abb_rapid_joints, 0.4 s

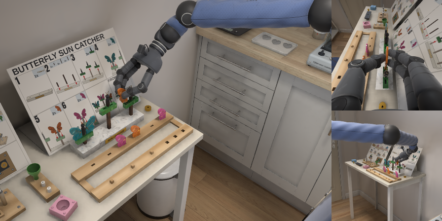R joints 86 27 -98 76 -41 41 138, 878 84 145, -20 79 -57, 96 26 2, 0, tips 0 -12 176, 15 10 177, -15 9 178. Torso joints 737. Base. Camera 10 489 844, 65 -43 -63, -52 -85 6
MoveAbsJ [86.2,27.1,-98.1,75.8,-41.5,41.5,137.6], vmax, fine, tool0;
g_MoveTo 0.0;
Set_thumb [0.0,-12.4,175.8];
Set_index [15.2,10.1,177.4];
Set_middle [-15.2,9.4,178.0];
Set_torso [737.5];
Set_base [0.0,0.0,0.0];

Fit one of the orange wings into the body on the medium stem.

MoveAbsJ [86.1,27.7,-98.1,76.1,-41.0,41.0,136.7], vmax, fine, tool0;
Set_thumb [0.0,-2.5,171.7];
Set_index [15.2,2.6,174.4];
Set_middle [-15.2,0.5,174.5];
